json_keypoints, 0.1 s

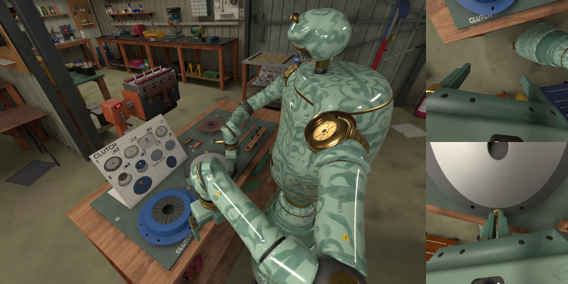R 329 -58 62, 0 1 -100, 8 -100 -1, 7. L 343 351 207, 0 1 -100, -79 -62 0, 110. Base. Camera 266 664 750, 16 -79 -59, -99 -15 -7
{"right": {"points": [329.1, -59.3, 181.9, 327.7, -45.2, 62.0, 329.7, -71.8, 61.8]}, "left": {"points": [343.5, 350.4, 327.1, 291.8, 311.0, 207.1, 394.2, 391.1, 207.1]}, "base": [0.0, 0.0, 0.000]}

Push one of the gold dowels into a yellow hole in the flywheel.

{"right": {"points": [329.7, -60.0, 175.4, 328.5, -49.7, 55.4, 330.0, -69.6, 55.3]}, "left": {"points": [344.5, 350.2, 326.9, 292.8, 310.8, 207.0, 395.2, 390.9, 206.9]}, "base": [0.1, 0.0, 0.000]}
